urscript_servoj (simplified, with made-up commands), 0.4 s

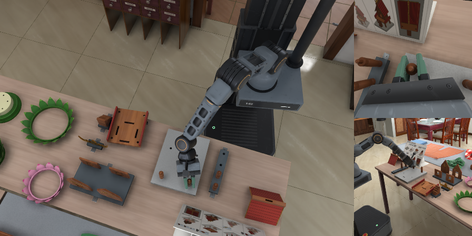R joints 40 55 87 86 37 55, 593 -302 775, 75 16 -65, 21 -98 0, 19. Torso joints 421. Base. Camera 920 -325 2065, -44 -4 -90, -9 100 0
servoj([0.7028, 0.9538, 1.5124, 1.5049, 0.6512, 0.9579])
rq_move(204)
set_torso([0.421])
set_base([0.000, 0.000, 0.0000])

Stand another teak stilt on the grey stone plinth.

servoj([0.7028, 0.9753, 1.5055, 1.5216, 0.6510, 0.9382])
rq_move(254)
set_base([0.000, 0.000, 0.0001])
